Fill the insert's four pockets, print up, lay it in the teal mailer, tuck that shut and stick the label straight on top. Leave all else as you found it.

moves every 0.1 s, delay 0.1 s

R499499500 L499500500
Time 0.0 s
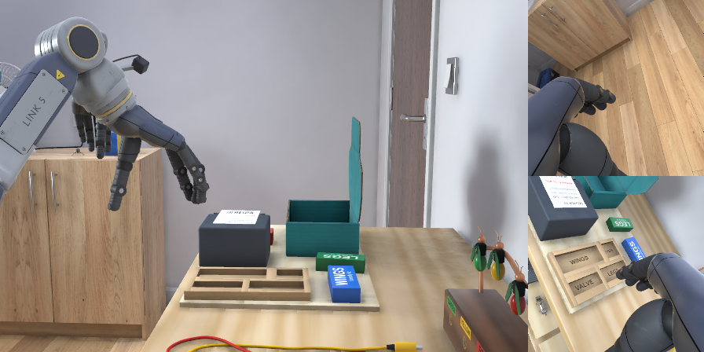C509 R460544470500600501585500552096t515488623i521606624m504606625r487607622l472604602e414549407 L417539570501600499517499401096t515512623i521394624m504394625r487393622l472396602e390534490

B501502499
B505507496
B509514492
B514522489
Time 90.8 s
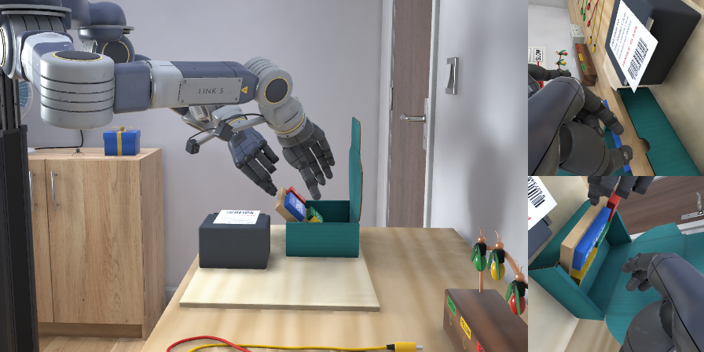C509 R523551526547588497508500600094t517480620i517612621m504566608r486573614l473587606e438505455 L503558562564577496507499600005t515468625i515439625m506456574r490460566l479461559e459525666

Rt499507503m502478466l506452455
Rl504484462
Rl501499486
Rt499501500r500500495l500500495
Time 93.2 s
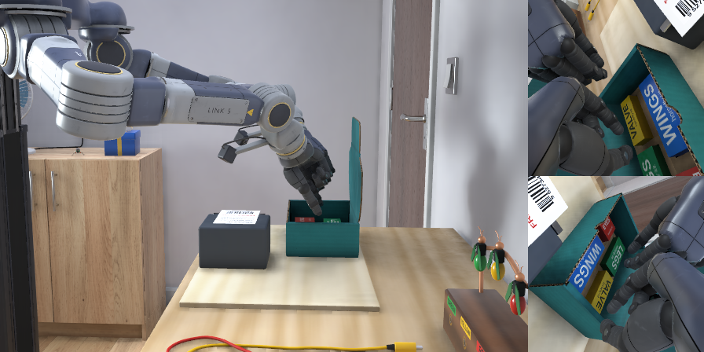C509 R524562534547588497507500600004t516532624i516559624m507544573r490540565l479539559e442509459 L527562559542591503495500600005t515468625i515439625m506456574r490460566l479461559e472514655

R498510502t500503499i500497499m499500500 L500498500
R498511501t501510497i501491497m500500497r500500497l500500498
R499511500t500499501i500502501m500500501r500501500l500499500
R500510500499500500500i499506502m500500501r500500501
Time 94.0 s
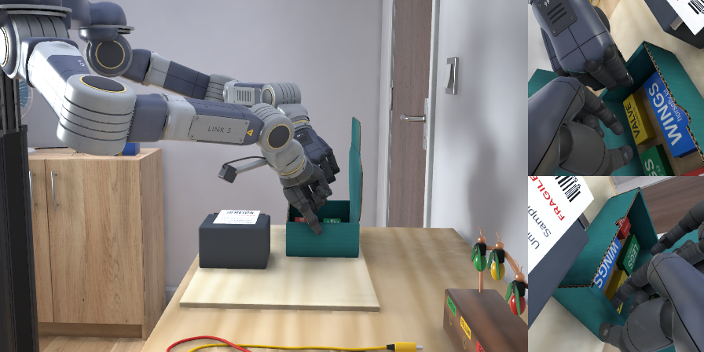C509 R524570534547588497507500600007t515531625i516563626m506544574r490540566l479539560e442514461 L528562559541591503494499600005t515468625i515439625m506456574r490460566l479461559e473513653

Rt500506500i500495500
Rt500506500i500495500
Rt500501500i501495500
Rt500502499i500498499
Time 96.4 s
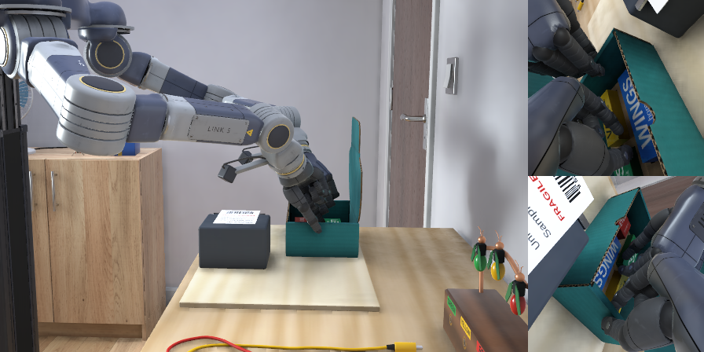C509 R524570534547588497507500600000t515538624i516556625m507545562r490543556l478542551e442514461 L528576559541591503493500600005t515468625i515439625m506456574r490460566l479461559e470521651

L501504500t500499500e502499497
L502501501
L503499501
L504499501
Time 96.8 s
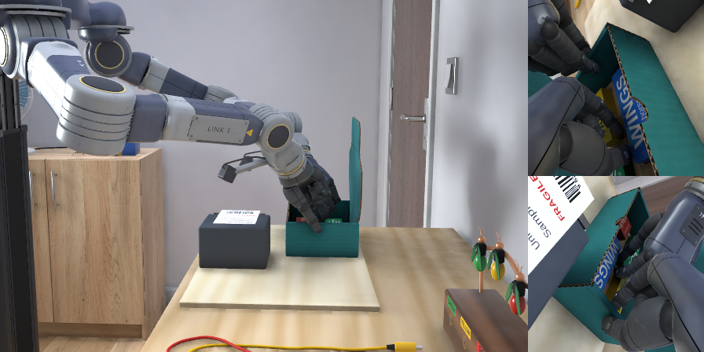C509 R524570534547588497507500600000t515538624i516556625m507545562r490543556l478542551e442514461 L529577559540591503493500600005t516467625i515439625m506456574r490460566l479461559e471521651

L503498500
L500494501
L497488501t499505499i499496500
L495479502499498500500t499507499i499493500
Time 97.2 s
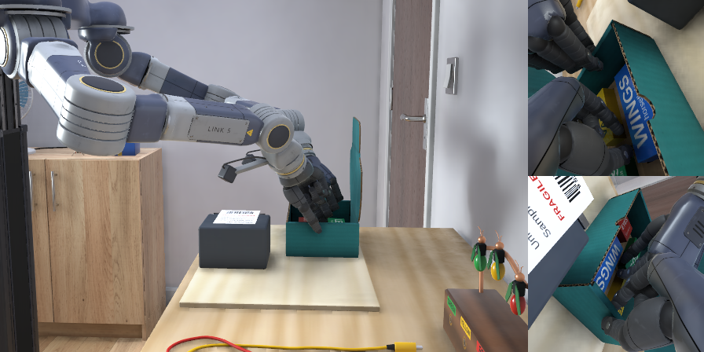C509 R524570534547588497507500600000t515538624i516556625m507545562r490543556l478542551e442514461 L530575559541591503493500600005t516467625i515439625m506456574r490460566l479461559e471520650

L494473502498495501500t500506500i500494500
L493472503497490501500i500497500e501490508
L492474505496486500500e499493509
L491477507495484500500e496499508
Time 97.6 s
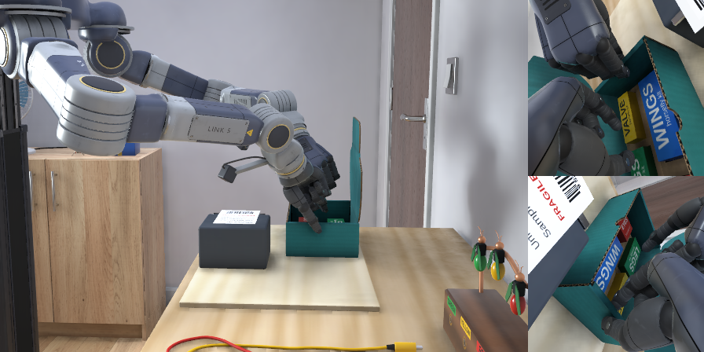C509 R524570534547588497507500600000t515538624i516556625m507545562r490543556l478542551e442514461 L527563561540592504479505598014t515474624i515433625m506456574r490460566l479461559e471516655

L491478507495483500500e496501507
L490479507495484500500e496504504
L489480507495484500500e496506503
L488479508495484500500
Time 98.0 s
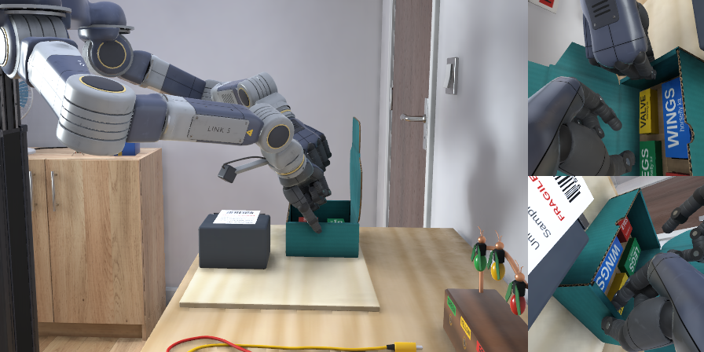C509 R524570534547588497507500600000t515538624i516556625m507545562r490543556l478542551e442514461 L523553564538592506455512588014t515474624i515433625m506456574r490460566l479461559e469518658

L487478509496484499500
L488479509496486498500
L489481508497490499500
L493489505499495500500
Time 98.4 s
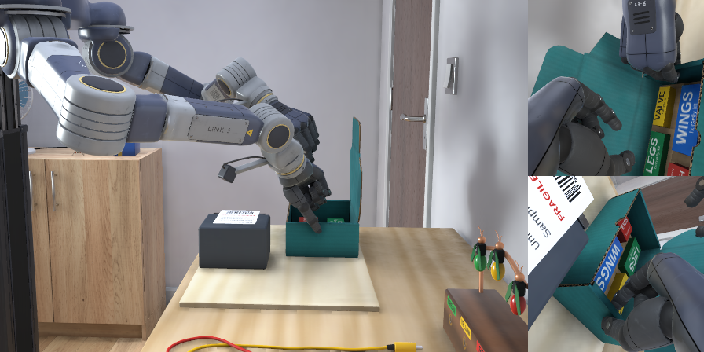C509 R524570534547588497507500600000t515538624i516556625m507545562r490543556l478542551e442514461 L519545567538592508439518577014t515474624i515433625m506456574r490460566l479461559e467520658

L497497501500498500500
hold
R499500500
L500497501t500498500
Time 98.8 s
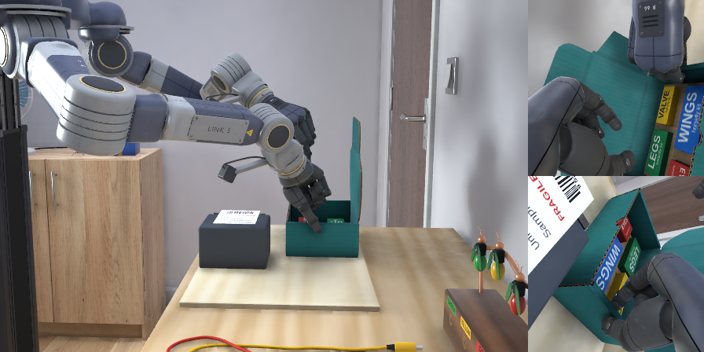C509 R524570534547588497507500600000t515538624i516556625m507545562r490543556l478542551e442514461 L518544568538592509437519575014t515474624i515433625m506456574r490460566l479461559e468520658

L503488499499498500500t500499500i500501500
L508477497497495501500
L515466496495491502500e514481488
L520460495493488502500e516478484
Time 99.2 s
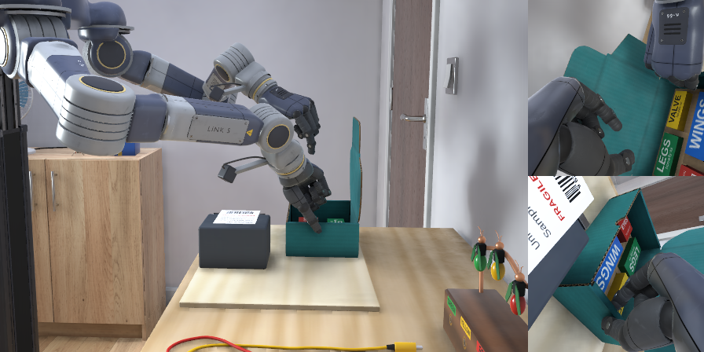C509 R524570534547588497507500600000t515538624i516556625m507545562r490543556l478542551e442514461 L520537567536593508433520571013t515473624i515434625m506456574r490460566l479461559e470517656

L520462494492486501500e514483481
L520468495491484501500e512486480
L520474496491484500500
L520479496491484499500
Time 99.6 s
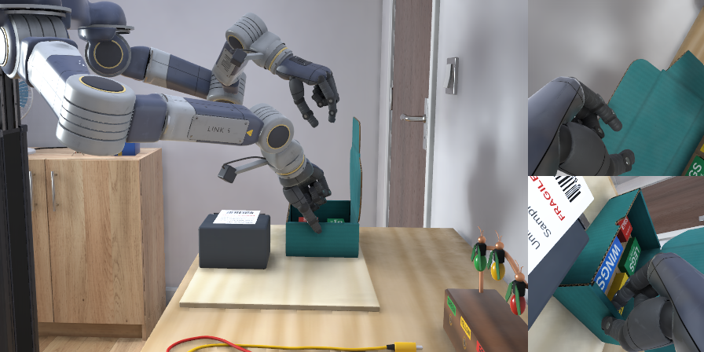C509 R524570534547588497507500600000t515538624i516556625m507545562r490543556l478542551e442514461 L531520564533594504417527548013t515473624i515434625m506456574r490460566l479461559e477508647

L520484496491484499500
L520489496491485498500
L520495496492484497500
L518500497492485497500t500498500i500502500
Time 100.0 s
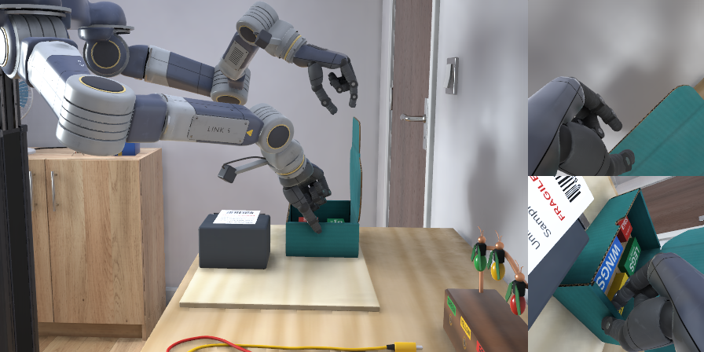C509 R524570534547588497507500600000t515538624i516556625m507545562r490543556l478542551e442514461 L540515562534594499409533526013t515473624i515434625m506456574r490460566l479461559e479507641

L513509498494489497500t500495499i500504499m500500499r500500499e501503490
L507516499496492498500t500498500i500502500m499500500r500501500
L503520500t500495499i500504499m500500499r500500499
L500519501t500501501i500499501m500500501r500500501
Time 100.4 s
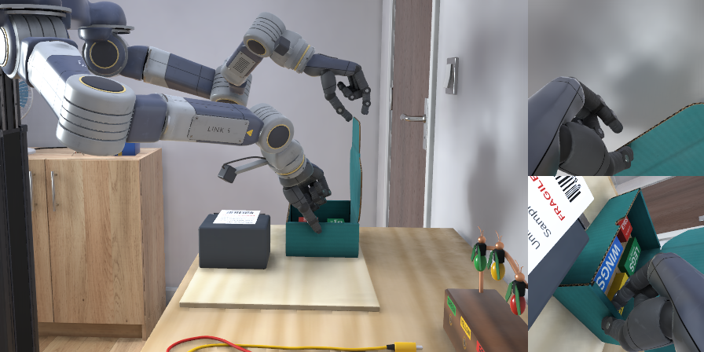C509 R524570534547588497507500600000t515538624i516556625m507545562r490543556l478542551e442514461 L545520561537593497407537508008t515470624i515436625m506456574r490460566l479461559e479508636

L500512502r500499500
L499503501
Lt500501500
Lt500494500i500505500
Rt505529486i506472486 Lt500493500i500506500r500501500
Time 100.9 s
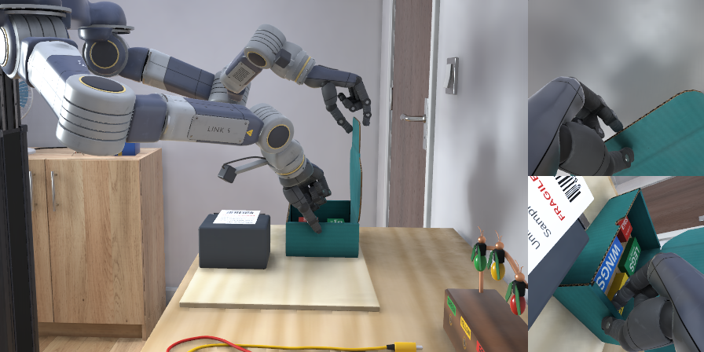C509 R524570534547588497507500600000t515538624i516556625m507545562r490543556l478542551e442514461 L545525561537593497408537508010t515470625i516435626m506457575r490459566l479461559e478512636

Li500507500
Lt500494500i501507500
Lt500494500i501507500
Lt500493499i501507499
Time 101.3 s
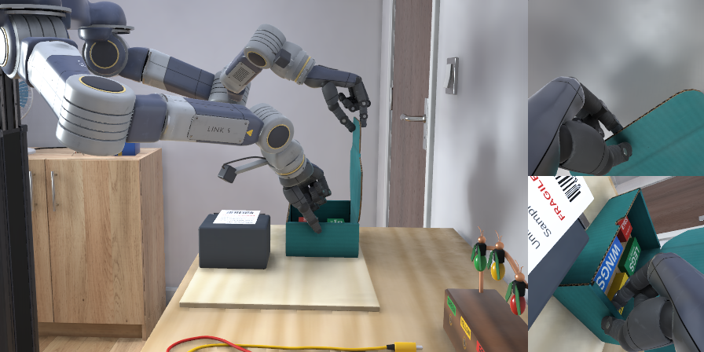C509 R524570534547588497507500600000t516538624i516557625m507545562r490543556l478542551e442514461 L545525561537593497408537508000t515464625i516443626m506456575r490460566l479461559e478512636

Lt500492497i501509497m500500499
Lt502481492i504520491m500500497r500499498l500500498
Lt504470485i506528485r500500497
Lt504468484i506529484m500500497r500500497l501500497
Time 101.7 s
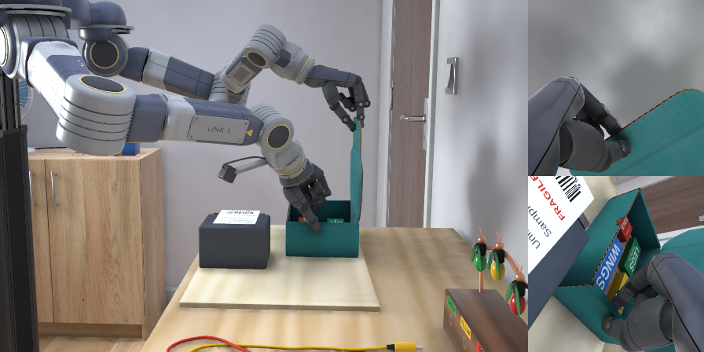C509 R524570534547588497507500600000t516538624i516557625m507545562r490543556l478542551e442514461 L545525561537593497407537508000t515461625i516448625m506456573r490460565l479461558e478512636

Lm500500497r500500497
Lt503470485m500500497r500500497l501500498
Lm500500497r500500497l500500498
L499498501m500500497r500500497l500500498
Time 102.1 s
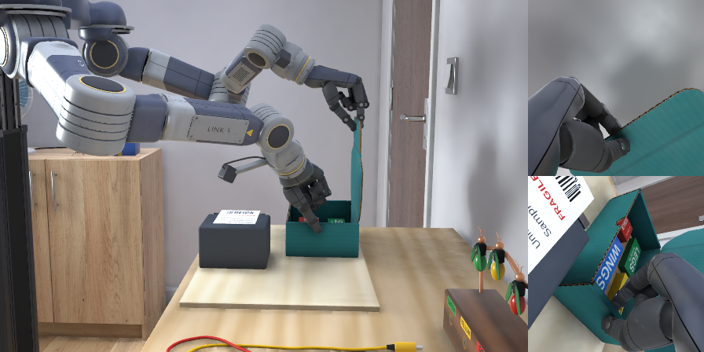C509 R524570534547588497507500600000t516538624i516557625m507545562r490543556l478542551e442514461 L545525561537593497407537508000t516460624i517448625m506456569r490460562l480461556e478512636

L499497501
Lm500500497r500499497l500499498
hold
Lm500500497l500499498
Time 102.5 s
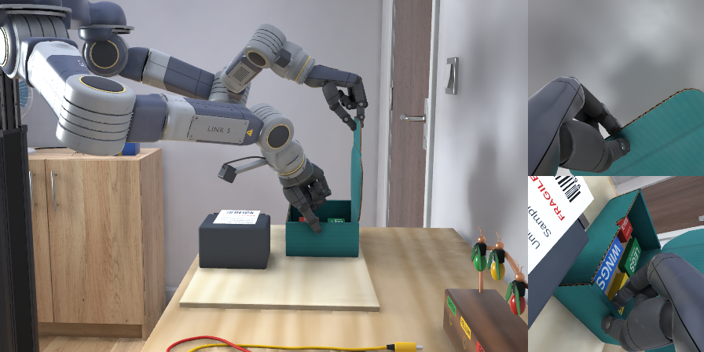C509 R524570534547588497507500600000t516538624i516557625m507545562r490543556l478542551e442514461 L545524561537593497407537508000t515460624i517448625m506456566r491460559l479460553e478512636

Lt504470485m500499498r499499499
L497499502499500496500
L493500502499500489500
L489502502499500484500r500498499l500499499
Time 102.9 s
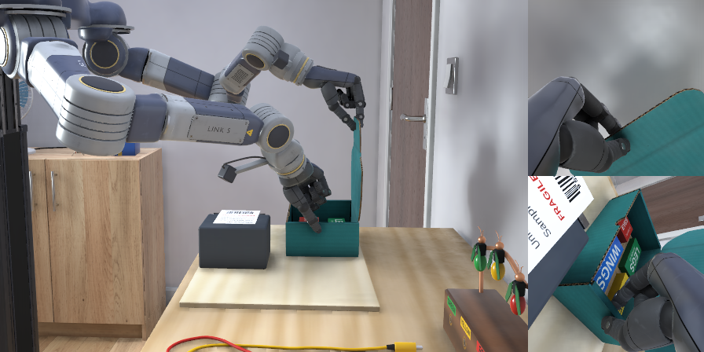C509 R524570534547588497507500600000t516539624i516557625m507545562r490543556l478542551e442514461 L545524561541591497409541508000t516460624i517448625m506455563r490459557l479459552e478513637

L488503502498500483500e491516512
L488503502498500482500e491515512
L489503503498500481500
L489504502498500481500
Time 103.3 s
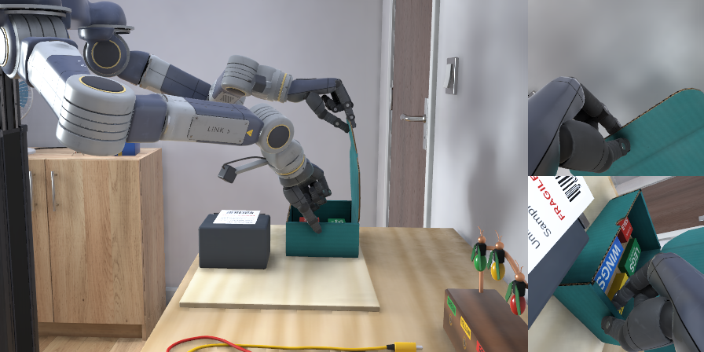C509 R524570534547588497507500600000t516539624i516557625m507545562r490543556l478542551e442514461 L540525562566575494425566507000t516460624i517447625m506455563r490457556l478458551e473521643

L490505502499500481500
L489507502499500481500e490515506
L488508503498500482500e490513505
L488510503498500482500
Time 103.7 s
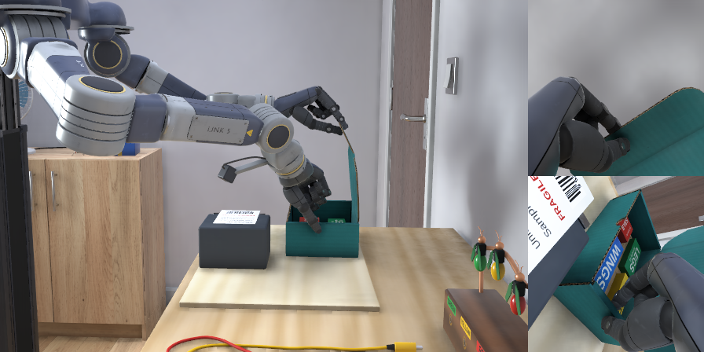C509 R524570534547588497507500600000t516539624i516557625m507545562r490543556l478542551e442514461 L536527562584554493446584505000t516459624i517447626m506455563r490457556l478458551e468528645

L488513502499500483500
L489516502499500485500
L491519502499500487500
L495521501500500490500t503473486
